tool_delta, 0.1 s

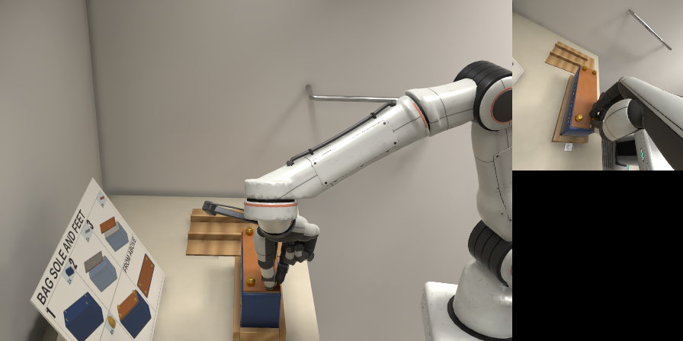R 59 721 967, -3 100 1, 33 0 94, 4, tips 21 54 176, 33 79 178, 8 80 177, -14 58 85, -30 58 77. Base. Camera 862, 2 45 89, 100 -4 0

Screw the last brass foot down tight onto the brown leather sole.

R501501504499498554496t503523491i497488495m500490495r500501497l500500498 B500500500
